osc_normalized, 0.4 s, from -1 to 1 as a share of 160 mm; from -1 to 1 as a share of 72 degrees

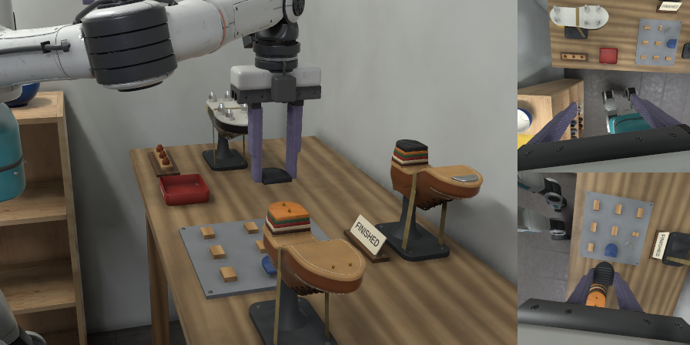R 474 -351 206, 1 1 -100, 98 -18 1, 46. L 336 160 430, 0 0 -100, 0 -100 0, 128. Camera 29 -1131 531, 44 83 -34, 88 -47 2

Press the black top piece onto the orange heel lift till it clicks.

[-0.128, -0.459, 0.021, -0.001, 0.002, -0.006, 0.43, 0.000, 0.000, 0.000, 0.000, 0.000, 0.000, -1.00]
